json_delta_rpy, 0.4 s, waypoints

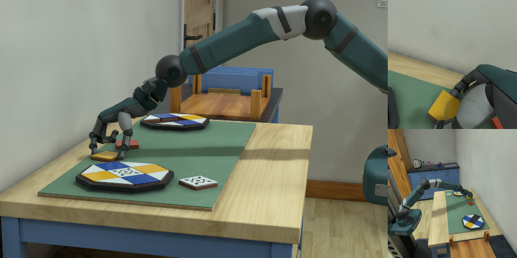R 687 396 25, -1 42 -91, 100 2 0, 34, tips 15 13 124, 15 80 125, 7 43 71. Camera -49 1632 408, 38 -90 -22, -92 -39 2

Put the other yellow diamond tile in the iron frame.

{"arm": {"position": {"x": 0.2, "y": 0.3, "z": 8.1}, "rotation": {"roll": 0.0, "pitch": -0.1, "yaw": 0.0}, "grip": 0.19, "thumb": {"thumb_x": 0.0, "thumb_y": 7.3, "thumb_z": -0.9}, "index": {"index_x": 0.8, "index_y": -7.5, "index_z": -0.8}, "middle": {"middle_x": 0.0, "middle_y": 0.0, "middle_z": -3.2}}}
